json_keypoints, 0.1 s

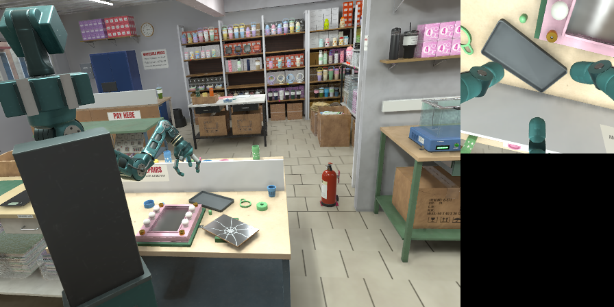R 320 -499 276, 9 -21 -97, 87 50 -2, 70, tips 0 -44 152, 38 22 153, -38 22 153. Base. Camera -915 16 827, 80 -49 -35, -55 -83 -9
{"arm": {"points": [309.1, -474.5, 393.3, 281.0, -521.9, 277.5, 359.4, -476.9, 275.4], "thumb": [0.0, -43.6, 152.1], "index": [37.7, 21.7, 152.7], "middle": [-37.7, 21.7, 152.7]}, "base": [0.0, 0.0, 0.000]}

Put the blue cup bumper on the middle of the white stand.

{"arm": {"points": [366.1, -468.2, 401.2, 350.8, -518.6, 284.2, 411.0, -450.7, 282.3], "thumb": [0.0, -43.7, 152.2], "index": [37.7, 22.4, 152.7], "middle": [-37.7, 22.4, 152.7]}, "base": [0.3, 0.0, 0.000]}
